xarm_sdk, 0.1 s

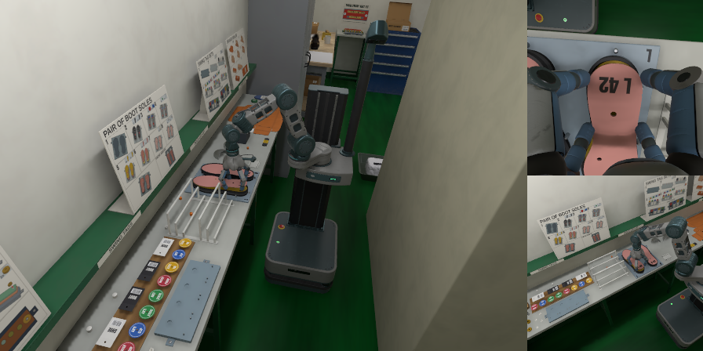R 378 -380 914, 2 9 -100, 75 -66 -5, 91, tips 0 -55 157, 56 0 158, 0 55 157, -56 0 158. Base. Camera 1645 -35 1855, -82 -13 -56, -20 98 5
arm.set_servo_cartesian([378.1, -380.2, 913.7, -177.3, -4.4, 48.7])
arm.set_gripper_position(481)
arm.move_thumb(0.0, -54.9, 157.4)
arm.move_index(55.9, 0.0, 157.8)
arm.move_middle(0.0, 54.9, 157.4)
arm.move_ring(-55.8, 0.0, 157.6)
base.move(0.0, 0.0, 0.0)

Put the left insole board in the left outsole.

arm.set_servo_cartesian([377.1, -380.5, 912.7, -177.4, -4.4, 48.7])
arm.set_gripper_position(402)
arm.move_thumb(0.0, -49.7, 156.9)
arm.move_index(46.9, -2.0, 156.8)
arm.move_middle(0.0, 47.0, 156.5)
arm.move_ring(-46.8, -2.0, 156.6)
base.move(-0.1, 0.0, 0.0)
